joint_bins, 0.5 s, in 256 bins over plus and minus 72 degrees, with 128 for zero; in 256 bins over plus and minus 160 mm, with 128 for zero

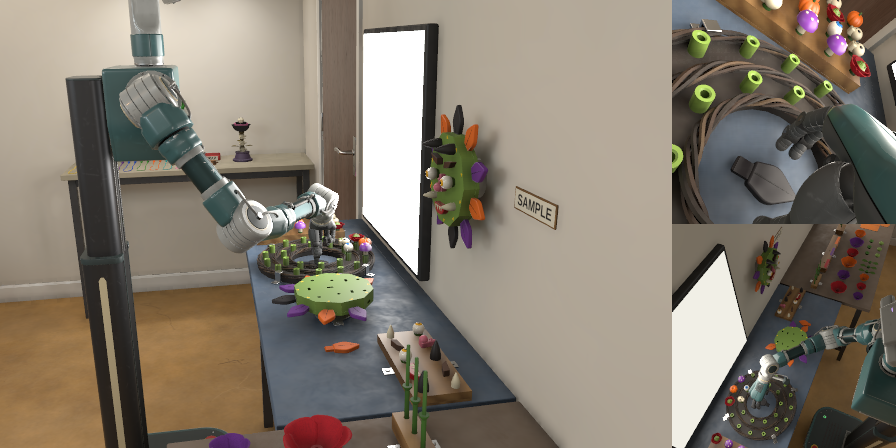R joints 33 16 -57 85 57 -60 -36, 465 101 29, 0 1 -100, 15 99 1, 62, tips 15 8 125, 24 85 125, 6 85 125, -10 40 66, -21 39 59. Torso joints 803. Base. Camera 217 -1596 626, 17 94 -28, 98 -18 -1

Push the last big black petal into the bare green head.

128 126 127 123 128 130 125 105 128 136 128 128 117 128 128 117 128 128 128 128 128 128 128 128 128 128 128
